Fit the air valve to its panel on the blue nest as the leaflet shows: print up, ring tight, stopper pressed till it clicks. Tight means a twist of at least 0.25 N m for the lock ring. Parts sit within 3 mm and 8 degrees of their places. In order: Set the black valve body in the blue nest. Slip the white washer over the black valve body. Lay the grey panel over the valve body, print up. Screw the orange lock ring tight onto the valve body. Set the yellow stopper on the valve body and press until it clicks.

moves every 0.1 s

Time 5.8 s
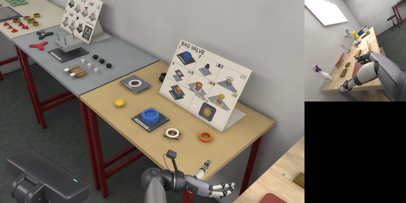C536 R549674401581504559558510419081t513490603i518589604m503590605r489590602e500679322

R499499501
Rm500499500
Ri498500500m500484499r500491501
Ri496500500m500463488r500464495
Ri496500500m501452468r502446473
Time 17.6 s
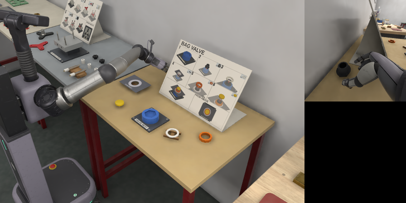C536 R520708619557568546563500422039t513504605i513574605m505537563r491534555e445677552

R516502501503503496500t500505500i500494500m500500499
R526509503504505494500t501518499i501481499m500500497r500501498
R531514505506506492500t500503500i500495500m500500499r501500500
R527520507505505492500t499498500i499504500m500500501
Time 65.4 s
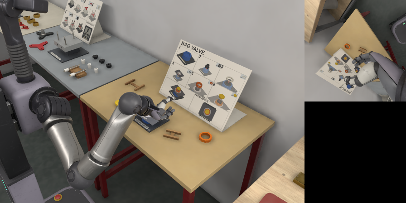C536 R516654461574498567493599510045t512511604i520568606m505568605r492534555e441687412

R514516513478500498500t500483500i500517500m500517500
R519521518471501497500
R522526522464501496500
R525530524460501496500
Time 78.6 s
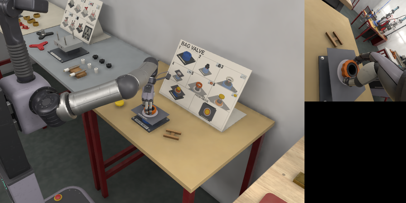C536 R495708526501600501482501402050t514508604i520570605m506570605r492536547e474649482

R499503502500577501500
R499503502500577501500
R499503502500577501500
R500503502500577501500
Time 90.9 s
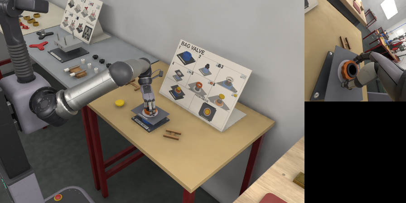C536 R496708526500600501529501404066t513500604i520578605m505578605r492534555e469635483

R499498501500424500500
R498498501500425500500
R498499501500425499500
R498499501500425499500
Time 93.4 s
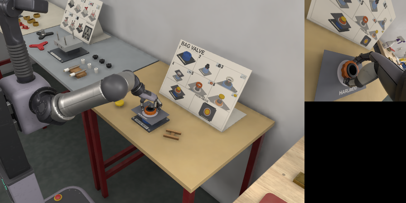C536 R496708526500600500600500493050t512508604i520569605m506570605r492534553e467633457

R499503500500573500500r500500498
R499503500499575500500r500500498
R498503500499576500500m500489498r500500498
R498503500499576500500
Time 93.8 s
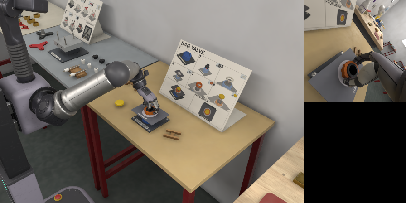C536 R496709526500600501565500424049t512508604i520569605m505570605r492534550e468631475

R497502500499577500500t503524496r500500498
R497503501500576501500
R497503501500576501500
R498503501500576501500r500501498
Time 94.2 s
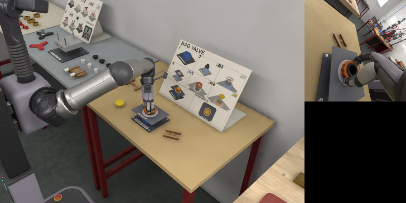C536 R496709526500600501499501400049t513508604i521569605m505570605r492534549e469637486

R498503501500577501500
R498503501500577500500
R498503501500577500500
R499503501501576501500t500524496r499501500
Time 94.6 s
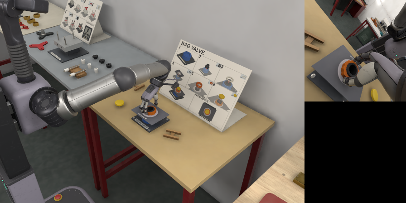C536 R496709526501600500420501440049t514508604i521569605m505570605r492535547e471643486

R499503501501576501500
R499503501501577501500
R499503502501577501500
R499503502501578501500
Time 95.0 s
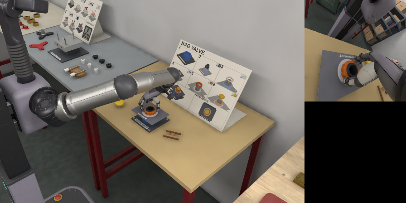C536 R496709526501600500400501506049t514508604i521569605m505569605r491536547e474644474

R500503502501577501500
R500503502501577501500
R500503502501574501500
R500503502502569500500
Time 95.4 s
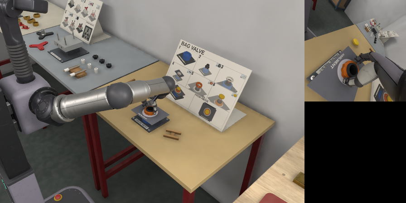C536 R495709526501600499443502582049t513508604i521569605m505569605r491536547e471640456

R499503502502559500500
R499503501502547500500
R500503501502530500500
R500503501501516500500
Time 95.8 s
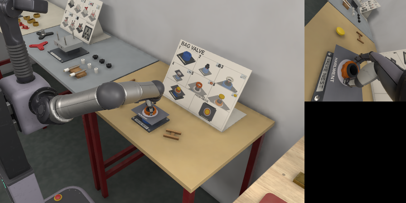C536 R495709526500600500487500599049t512507604i520569605m505569605r491536547e465634448

hold
hold
hold
hold
R501500501500498500500t502518498i499492499m500493499
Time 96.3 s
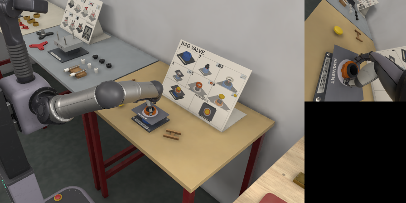C536 R495709526500600500491500600049t512507604i520569605m505569605r491536547e465633447

R501498502500495500500t500506500i500497500m500497500
R501498502501486500500t500499500i500501500m500501500e508517496
R500498502501476499500t500498500i500502500m500502500e513528497
R500499501501463499500t500498500i500504500m500504500e518538501
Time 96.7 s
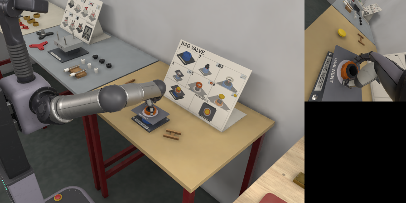C536 R495709527500600500475500597054t513504604i520570605m505571605r491536547e467636447

R501499500500452499500t499497500i500505500m500505500e520536515
R501500499500442499500t498495500i500508500m500506500r500499504
R501500500500435500500t499496500m500505500e519522546
R499499500500431500500t500498500r501499505
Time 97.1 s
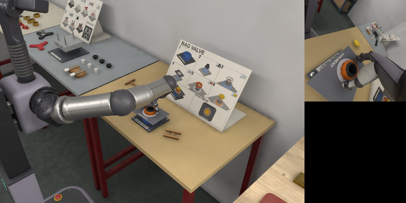C536 R496709526501600500430501572065t512499604i521577605m505577605r491535550e473646454

R498499501500430501500t501501500r501499504
R498499501500430501500i499500500r500499504
R497499501500429501500
R498499500499429500500
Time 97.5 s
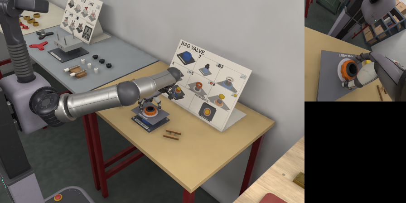C536 R496709527501600501400501495066t513500604i520578605m505578605r491534555e475649472

R498499500499429500500r500500501
R499499500499429500500
R499499500499429500500e491487527
R499498500499429500500e488476521
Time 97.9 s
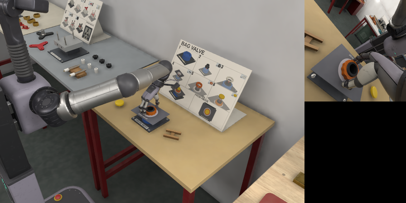C536 R496709527500600501431501428066t513500604i520578605m505578605r491534556e474648484

R499498500499430500500e487471513
R499498499499430500500
R499498499499430500500
R499499500499429500500
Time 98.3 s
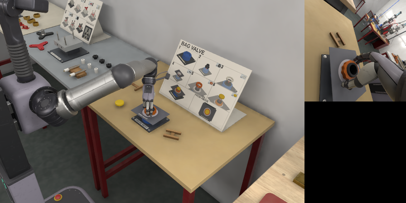C536 R496709526500600501499501400066t513500604i520578605m505578605r491534556e470640486

R499499500500429500500
R498499500500429500500
R498498500500429499500
R498498501500430499500
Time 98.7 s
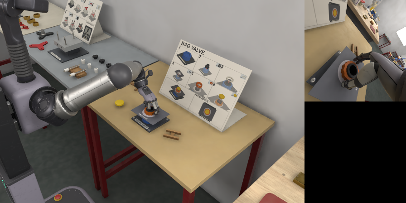C536 R496709526500600501568500427066t513500604i520578605m505578605r491534556e469634477

R498499501500430499500
R498499501500433500500
R498499501500437500500
R498499501500446499500
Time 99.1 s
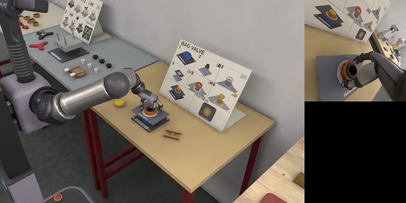C536 R496709526499600501599501489066t513500604i520578605m505578605r491534556e469633461

R498499501500457499500
R498499501500472499500
hold
hold
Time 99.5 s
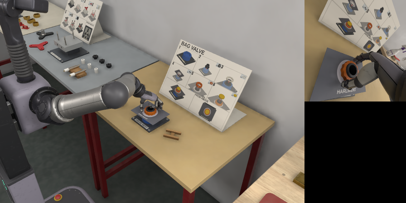C536 R496709526500600501598500519066t513500604i520578605m505578605r491534556e468636451

hold
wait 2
Rt500506500i500496500m500495500
R499500500499501500500t500507500i500495500
R498500500499502500500i500495500m500495500
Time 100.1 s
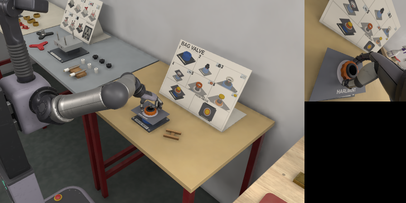C536 R496709526500600500598500520059t513504604i520575605m505575605r491534556e468636451

R498499500499504500500t500506500i500495500m500495500
R498499500500506500500t500501500i500495500m500495500
R499499500500512500500i500495500m500495500
R499500500500519500500t500508500i500497500m500497500
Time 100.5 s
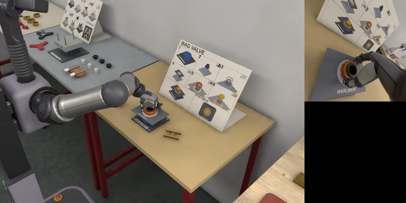C536 R496709526500600500599500516053t513506604i520571605m505571605r491534556e468635453

R499501500500532500500t501524497i500492499m500492498r500500498
R499502500500545500500t503537491i499485498m500485496
R499502500500556500500t504539490i498482498m499483496r500500497
R499502500499563500500t504539489i498481497m499481495
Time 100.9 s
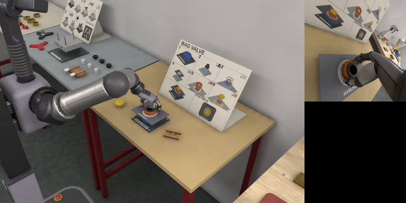C536 R496709526500600500598500481049t512509604i520570605m506570605r491534554e469632464

R499502500499567500500i498480497r500500498
R499503500499569500500i498481497r500500498
R498503500499570500500r500500498
R498503500499570500500
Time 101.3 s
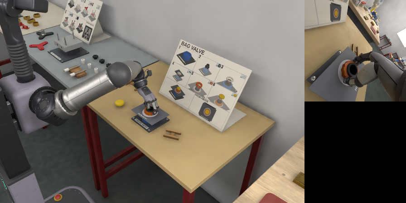C536 R496709526500600500562501422049t512509604i520569605m505570605r491534551e469634479

R498503500499570500500t504539488r500500498
R498503500499570500500
R498503500500570500500
R498503500500570500500r500501498
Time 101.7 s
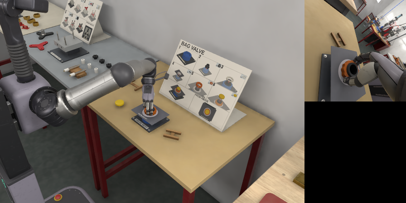C536 R496709526500600500483500401048t513509604i520570605m505570605r491534549e470639487

R498503500500570500500
R498503500500568500500
R498503501500556501500
R498503501500543501500t502539488r500501499
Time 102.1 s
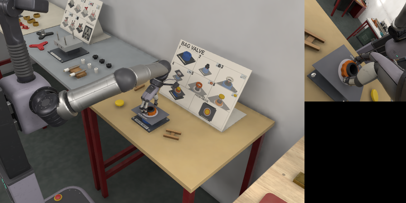C536 R496709526501600500423501436048t514509604i520570605m505570605r491535548e472644486

R498503501500532501500
R498503501500527500500
R498504501500524500500
R498503501501526500500
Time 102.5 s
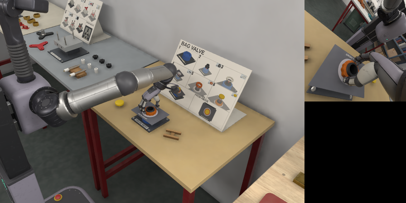C536 R496709526501600500408500461048t514509605i520570605m505570605r491536547e473645482

R498503501501537500500
R498503501501549500500
R498504501501554500500
R499503501501552501500
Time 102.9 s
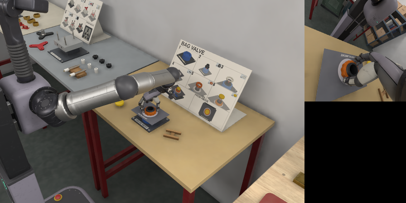C536 R496709526501600500400501507049t514509605i520570605m505569605r491536547e474644474

R499503501501544501500
R499503501501535501500
R499504501500529501500
R499504501500526500500t501539488m500482496r500501500
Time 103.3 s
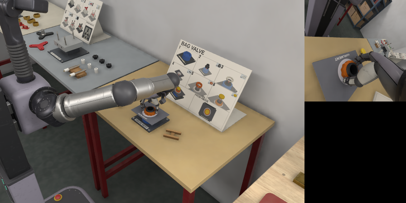C536 R496709526501600500410501545048t514509604i520569605m505569605r491536547e473643464

R499503502500525500500
R499503501501524500500
R499504502501524500500
R499504502501524500500
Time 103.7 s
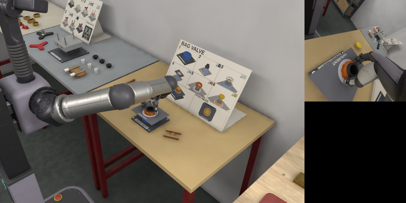C536 R495709526500600500425500566049t511508604i520569605m505570605r491536547e472642457

R500503502501525500500
R500503502500525500500
R500504502500525500500t507539489
R500504502500524499500
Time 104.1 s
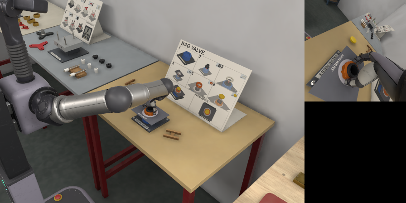C536 R495709526500600500447500585048t508508604i521568605m506570605r491537547e470640452

R501504502501525499500
R501503502501525500500t511540489
R501503502501525500500
R502504502500525500500t514540488
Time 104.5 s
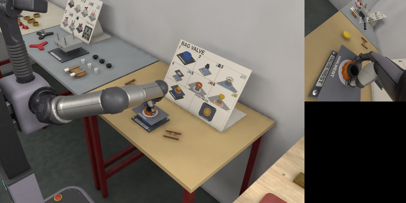C536 R495709526500600500470500595048t505509604i522567605m507570605r491537547e468638447

R502504502500526499500
R502504502500525499500t517540488i496483497
R502504502500522499500t519540488m497481495
R501500502500499500500t521540488
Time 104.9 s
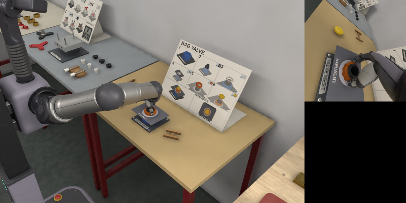C536 R494710526500600500493500600047t502509603i522567605m508570605r491537547e465633446

Rt523540487i495484497m497480495
hold
R501501501t522541487
hold
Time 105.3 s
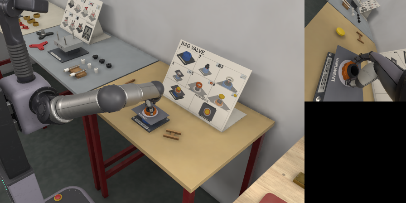C536 R495709526499600500485500599048t507508604i521567605m507570605r491537547e466636446

Rt518536490i496485497m498483496
R501500502t507516499i498494500m499493499
R502500502t498500500i500501500m500501500
R503499502t498498500i500502500m500502500e501502499
R504498502t499498499i500503500m500503500e501504498
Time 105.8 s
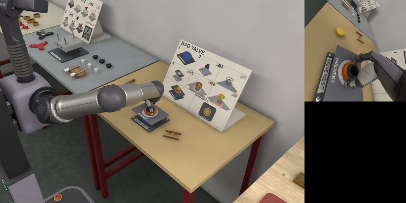C536 R495709526499600500486500599052t507505604i521569605m507571605r491537547e466636446

R503495501t500498499i500504500m500504500e501505496
R501493501t502491499i500510500m500510500r500499503e501505497
R500487501t504490500i499510500m499510500r500498505e499504494
R499482501t505494501i499506500m499505500r500498505e499505492
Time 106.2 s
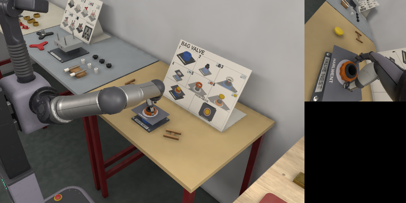C536 R496708526499600500487500599064t508500603i521576606m507578605r491536548e466637445

R499477500t504500501m499500500r500499505e498505491
R499474500r500499504e497501492
R499477500e497499494
R499481500
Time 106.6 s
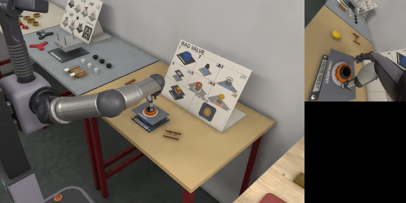C536 R496700527500600500487500599070t512498604i521580606m506580605r491534555e465638442

R499489500
Rt500501500
hold
hold
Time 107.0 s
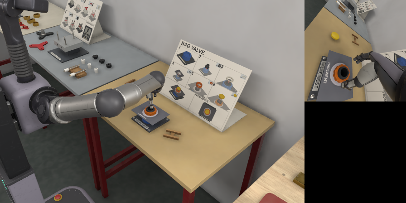C536 R496698526500600500487500599069t512499604i521580606m506580605r491534555e465637442

R499499501
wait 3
R496499502499490500500t500501500i499499500m500498500
R493500504499480500500
R489500507498466501500
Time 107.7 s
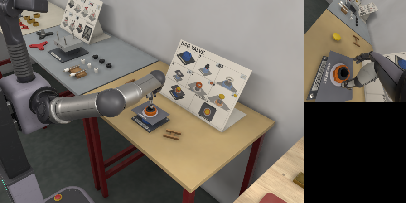C536 R495698527500600499480501598067t512500604i520579606m506579605r491534555e466638443

R485501510497455501500
R481501512497445501500e518510542
R479501514497438501500e517510550
R477501514497435502500
